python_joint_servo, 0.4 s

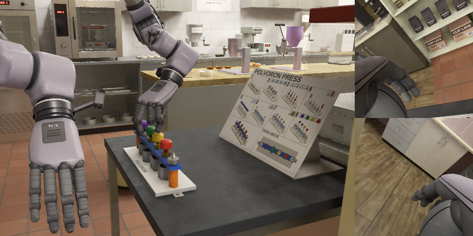R joints 40 -20 31 147 38 -152, 621 61 124, 0 0 -100, 100 0 0, 96, tips 15 -12 123, 26 105 124, 5 106 125, -16 106 122, -40 102 103. L joints -23 29 113 62 -66 -63, 300 289 134, 3 -5 -100, -42 91 -6, 42, tips 15 -19 124, 23 -76 125, 5 -76 125, -11 -40 66, -27 -38 59. Torso joints 726. Base. Camera 1144 37 397, -90 35 -25, 37 93 0
right.servo_j([0.690, -0.345, 0.532, 2.560, 0.664, -2.648])
right.gripper.move(0.096)
right.move_thumb(0.015, -0.012, 0.123)
right.move_index(0.026, 0.105, 0.124)
right.move_middle(0.005, 0.106, 0.125)
right.move_ring(-0.016, 0.106, 0.122)
right.move_little(-0.040, 0.102, 0.103)
left.servo_j([-0.397, 0.512, 1.966, 1.082, -1.145, -1.100])
left.gripper.move(0.042)
left.move_thumb(0.015, -0.019, 0.124)
left.move_index(0.023, -0.076, 0.125)
left.move_middle(0.005, -0.076, 0.125)
left.move_ring(-0.011, -0.040, 0.066)
left.move_little(-0.027, -0.038, 0.059)
torso.move(0.726)
base.move(0.000, 0.000, 0.000)

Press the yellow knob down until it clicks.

right.servo_j([0.669, -0.344, 0.572, 2.572, 0.679, -2.671])
left.servo_j([-0.398, 0.489, 1.925, 1.092, -1.126, -1.150])
left.gripper.move(0.043)
left.move_thumb(0.015, -0.017, 0.125)
left.move_middle(0.005, -0.076, 0.126)
left.move_ring(-0.012, -0.040, 0.065)
torso.move(0.724)
